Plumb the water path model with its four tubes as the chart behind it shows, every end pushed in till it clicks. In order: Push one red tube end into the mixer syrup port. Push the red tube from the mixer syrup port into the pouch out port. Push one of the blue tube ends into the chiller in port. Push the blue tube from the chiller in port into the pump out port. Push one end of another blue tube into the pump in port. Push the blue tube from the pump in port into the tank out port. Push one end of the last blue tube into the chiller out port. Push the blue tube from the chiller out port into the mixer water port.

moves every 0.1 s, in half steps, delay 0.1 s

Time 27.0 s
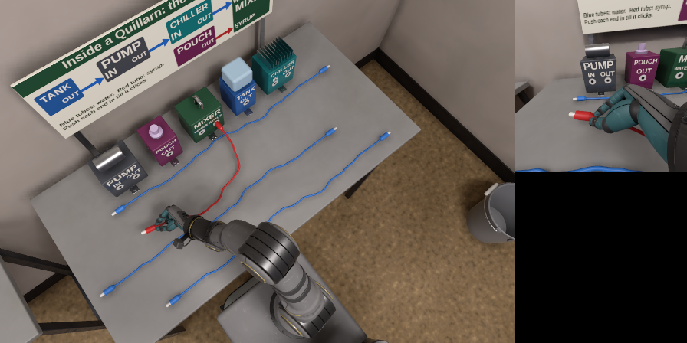C569 R440768314426565481475500597000t514531605i514547606m505536558e512671277

R533488557500550500500
R536498561500550498500
R538504563500550498500
R538508563500552498500
R536510565500552498500
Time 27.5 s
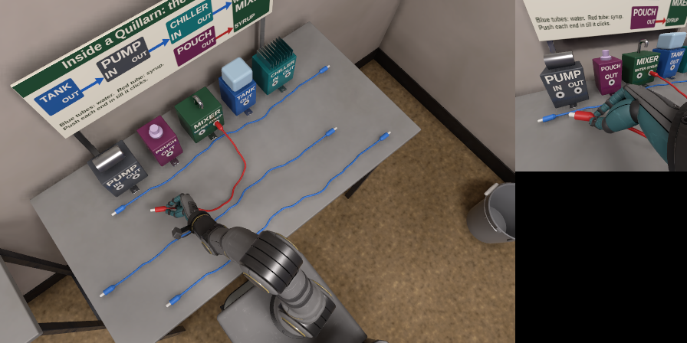C569 R446767325424565504506500600000t514531605i514547606m505536558e512670274

R536510565500552498500
R536508565500550498500
R538508563500550500500
R532508561500550500500
R528508559500552500500
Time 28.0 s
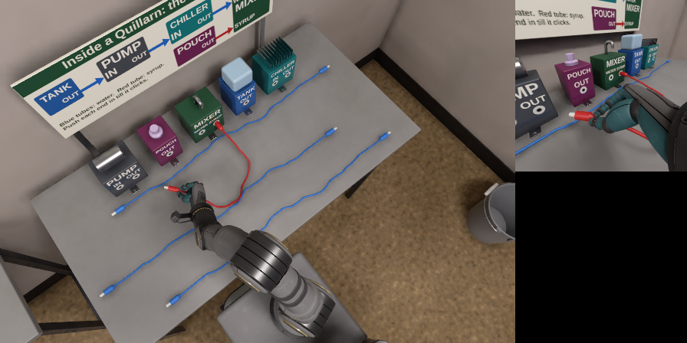C569 R453769338431566530540500592000t514531605i514547606m505536558e508672275

R515510556500552498500
R503512550498552498500e452532505
R491514546498550498500
R479516541498550500500
R475518535498548500500
